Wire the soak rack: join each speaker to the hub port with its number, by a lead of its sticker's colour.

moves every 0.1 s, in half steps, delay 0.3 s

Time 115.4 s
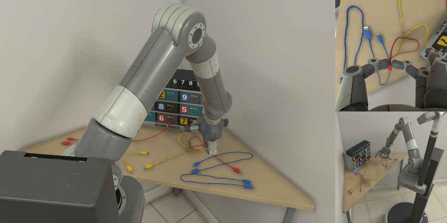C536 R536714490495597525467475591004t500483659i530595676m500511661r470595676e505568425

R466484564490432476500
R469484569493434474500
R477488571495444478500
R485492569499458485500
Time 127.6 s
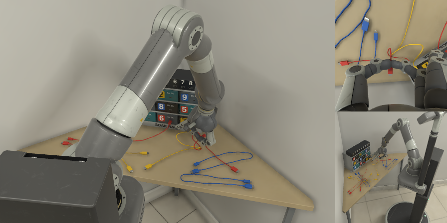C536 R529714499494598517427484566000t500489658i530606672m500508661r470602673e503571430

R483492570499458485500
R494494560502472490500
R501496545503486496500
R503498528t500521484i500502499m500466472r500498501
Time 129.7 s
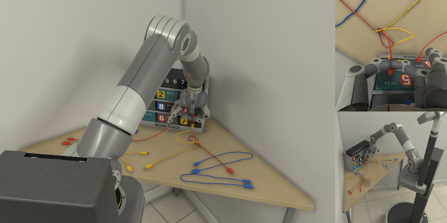C536 R525711524499599514402496519000t500489659i530596676m500508661r470594677e500582442

R500486504504494498500t500518487m500471478
R499484507t500521484m500468474
R500482509504496500500t500523482m500465470
R502482512t500524481m500464468
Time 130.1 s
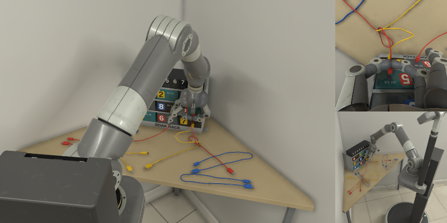C536 R525710524498599515401496516000t500489659i530595676m500508661r470595676e501581440

R503482519504496500500t500525480
R503482523m500463467
R505484527505498497500
R503484528
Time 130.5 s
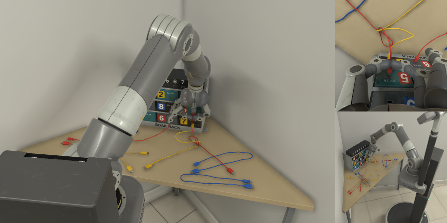C536 R525709524497599515401495514000t500489660i530595676m500507662r470595676e501581440

hold
hold
hold
hold
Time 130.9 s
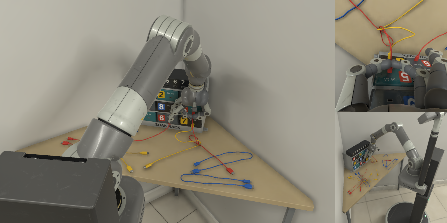C536 R526709525497599515401495513000t500489660i530595676m500507663r470595676e501582441

hold
hold
hold
hold
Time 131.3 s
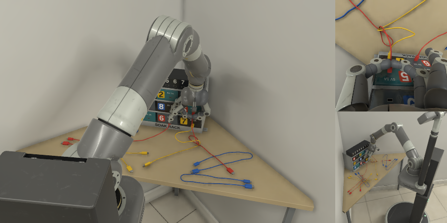C536 R526709525497599515401495513000t500489660i530595676m500507663r470595676e501582441

hold
R500480516
R498476510
R499478512
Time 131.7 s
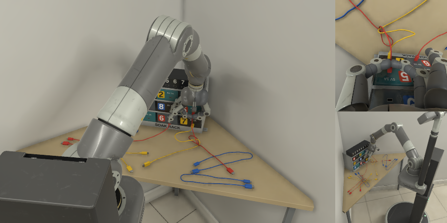C536 R525709525497599515401495513000t500489660i530595676m500507663r470595676e501582441

R501484515
R502488521t500526479m500463466
R502488526
hold
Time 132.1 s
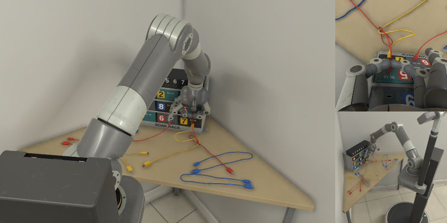C536 R525708525498599516401496513000t500489661i530595676m500507663r470595676e501580440

hold
R502492512m500463467
R502498504t500518485i500508496m500472476r500507496
R501498502t500503494i500520489m500493490r500517491
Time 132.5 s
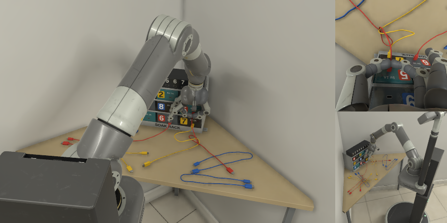C536 R525708525497599515401495513000t500489661i530595676m500507663r470595676e501581440

Rt500492499i500524486m500509497r500528482
Rt500490499i500520487m500512498
R501496502t500489499i500514489m500513500r500514489
R500500496t500494499m500507501
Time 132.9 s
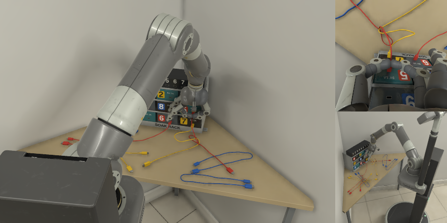C536 R525708525498599517401496512000t500488659i530611668m500508660r470611668e501580440

R497498490t500498499m500502500
R497486481500504500500m500499500
R495474469500510500500t500501500r500501499
R494470451500522500500
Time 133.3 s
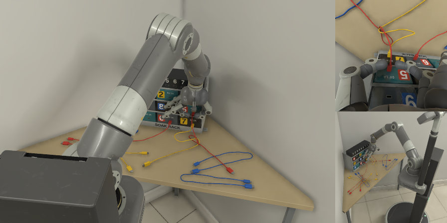C536 R525708525498598518401496512017t500479658i530624657m500519660r470624658e501579439

R494470438498534501500
R494474429496550500500
R495480423496564500500
R497486427496570500500
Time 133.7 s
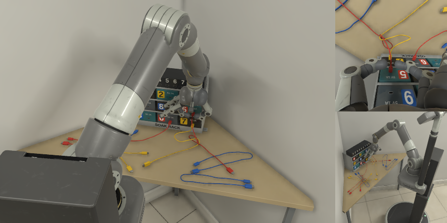C536 R524702515501598518404496528015t500480658i530625657m500518660r470624658e497569433

R501490434496572502500
R501494443496576502500
R501496452496578502500
R503498462496578502500
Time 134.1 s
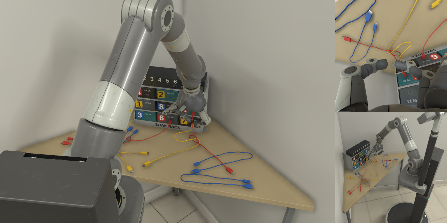C536 R524698499508599513431496572015t500480658i530625657m500518660r470623658e486560428

R505502468496578502500
R506506474496578502500e464510526
R506508481497578504500e468514529
R507510487499578503500
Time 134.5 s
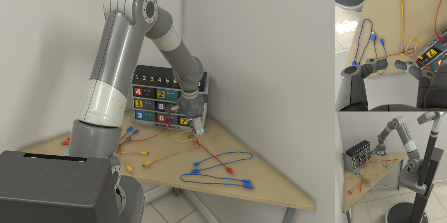C536 R525698489512599506484496599015t500480658i530625657m500518660r470623658e477558430

R510512488498578501500
R509514491498578501500
R508516494501578502500
R509518495503578501500
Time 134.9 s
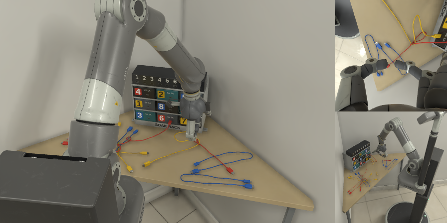C536 R526700485511599497543498590015t500480658i530625657m500518660r470623658e471562436

R510520497501578502500
R509522500501578502500
R509524500503578501500
R509524500503578501500
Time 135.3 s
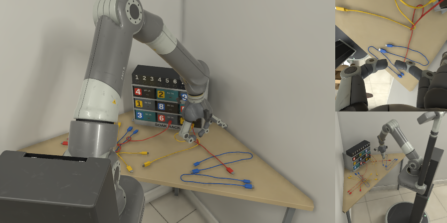C536 R528704484506600493587498549015t500480658i530625657m500518660r470623658e469568443

R510526502503578501500
R511528503502578499500
R510528502502578499500
R508528502504574498500
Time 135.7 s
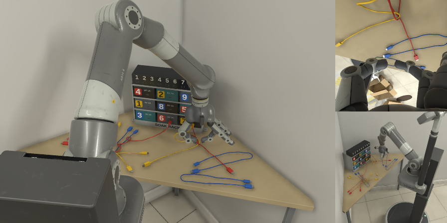C536 R530710485501600492600499491015t500480658i530625657m500518660r470623658e468575449

R508530502504570498500
R507530501502562499500
R507528501502550499500
R504526500502532499500
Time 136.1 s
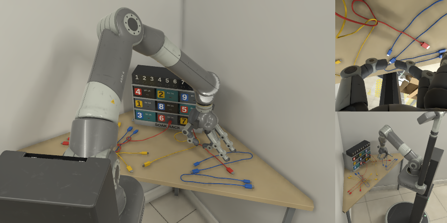C536 R532716485497600494578498438015t500480658i530625657m500518660r470623658e467583455

R503522501502518499500
R501514502
R500504500
R499500498500500500500
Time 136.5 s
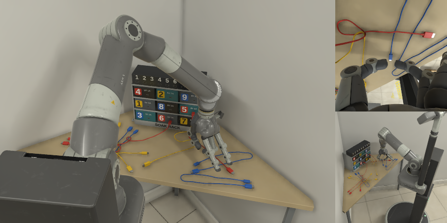C536 R533722485496600496558499419015t500480658i530625657m500518660r470623658e467589458

hold
R500504500
R499522498
R499542494
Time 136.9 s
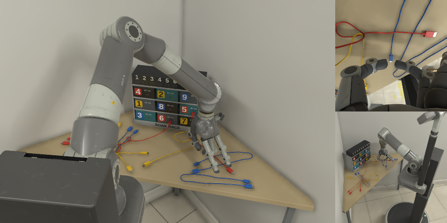C536 R533723485496600496557499418015t500480658i530625657m500518660r470623658e467589458

R499550494e508532514
R498548496e505532513
R496538497
R498528496
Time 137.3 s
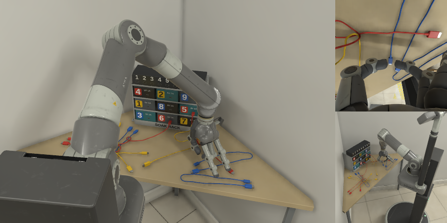C536 R533730485496600496557499418015t500480658i530625657m500518660r470623658e469594460

R502518499
R500512500
hold
hold
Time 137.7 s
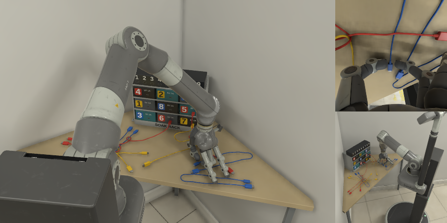C536 R533737484496600496558499418015t500480658i530625657m500518660r470623658e470598462

Rt500503500m500496500
Rt500504500m500495500
hold
Rt500504500m500495500
Rm500496500
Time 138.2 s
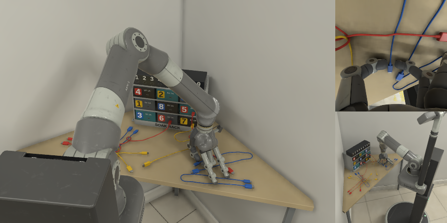C536 R533737484496600496558499418014t500480657i530625657m500518660r470623658e470598462

Rt500503501m500496501
Rt500503500m500496500
Rt500499500i500499501m500499500
Rt500502499i500496504m500495498r500499501
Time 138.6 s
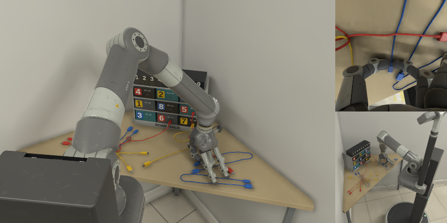C536 R532737484496600496558499418004t500484657i530625656m500512660r470623658e470598462

Rt500503498i500493506m500494497r500494505
Ri500493506m500494497r500490508
R499498498i500492506
R498490501t500503499i500492506m500496498r500492506
